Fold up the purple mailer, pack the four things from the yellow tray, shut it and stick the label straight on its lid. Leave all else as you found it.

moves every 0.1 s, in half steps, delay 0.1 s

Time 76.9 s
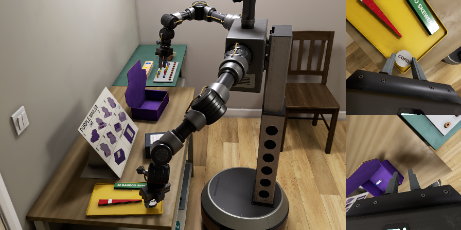C531 R477711755480598491568520570025e541633793 L473747494480594528582500557041e532650511

L497426596
L493460623500498498500
L491486637
L490498643502496500500
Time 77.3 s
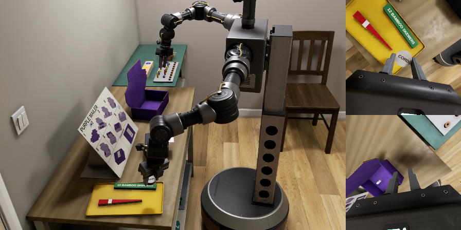C531 R477711755480598491568520570025e541633793 L473732510480594527582501558041e544648507

L492500643
L493500645502496500500
L493500647502496500500
L493502645502496500500
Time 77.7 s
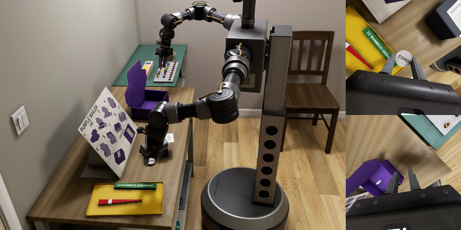C531 R477711755480598491568520570025e541633793 L471732540480594527580500560041e542648507

L490502643
L492502641502496500500
Re500502500 L492500643e402484548
L492500643500496500500
